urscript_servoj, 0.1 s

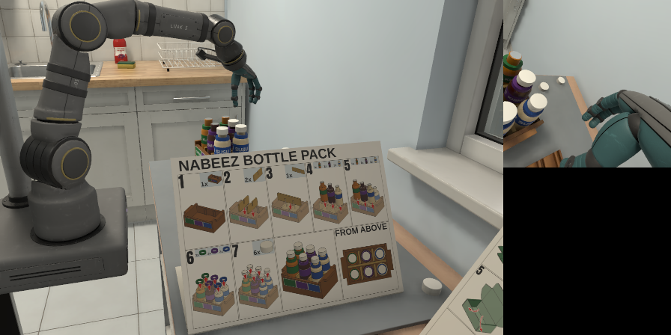R joints -47 13 -28 88 17 46 -17, 509 220 273, -1 0 -100, 86 51 -1, 53, tips 13 7 105, 18 72 106, 3 72 105. Torso joints 486. Base. Camera 219 -835 540, 26 88 -39, 96 -28 2
servoj([-0.8143, 0.2224, -0.4874, 1.5291, 0.2911, 0.7963, -0.2991])
rq_move(88)
set_thumb([0.013, 0.007, 0.105])
set_index([0.018, 0.072, 0.106])
set_middle([0.003, 0.072, 0.105])
set_torso([0.486])
set_base([0.000, 0.000, 0.0000])

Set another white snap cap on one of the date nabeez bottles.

servoj([-0.8177, 0.2232, -0.5228, 1.5087, 0.2336, 0.8039, -0.2040])
